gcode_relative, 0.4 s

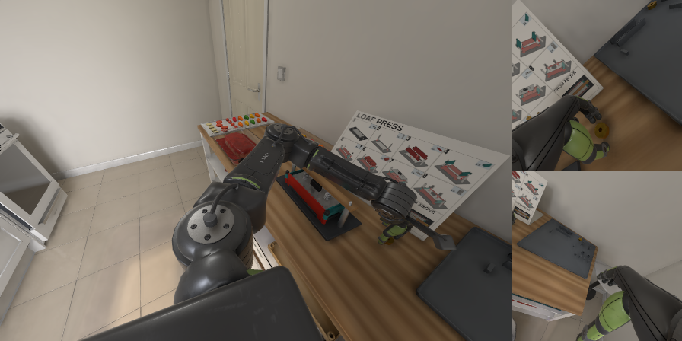R 281 -287 365, 0 0 -100, 100 0 0, 96, tips 15 -12 123, 21 106 124, 4 106 125, -12 107 122, -28 104 102. L 527 224 22, 0 1 -100, -100 -9 0, 42, tips 15 -18 124, 23 -75 126, 6 -75 125, -10 -40 66, -22 -39 59. Base. Head 71 37. Camera 50 82 498, 26 75 -60, 94 -33 0

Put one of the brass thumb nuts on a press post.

T2 G91 G1 X0.1 Y0.2 Z-3.4 A0.0 B0.0 C0.0 S42.3
